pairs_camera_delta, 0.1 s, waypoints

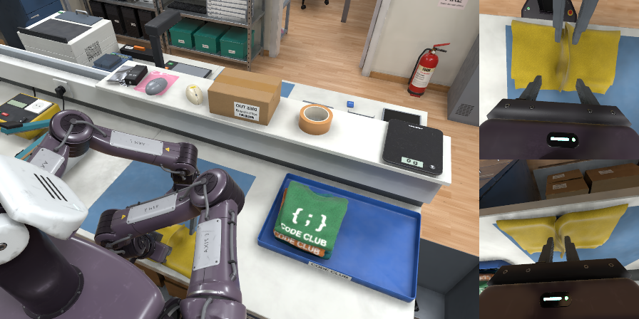R -235 279 1024, 22 31 93, -90 -31 31, 21. L -190 219 1077, -13 87 48, -91 -29 29, 69. Base. Camera 975, -1 -70 -72

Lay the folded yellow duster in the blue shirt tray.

R: position x=+0 y=+4 z=+4 rotation rx=-0.3 ry=+0.1 rz=+0.3 | L: position x=+4 y=+11 z=+3 rotation rx=+5.4 ry=+1.9 rz=-2.0 grip=+18 | base forward=+0 left=+0 turn_left=+0.0
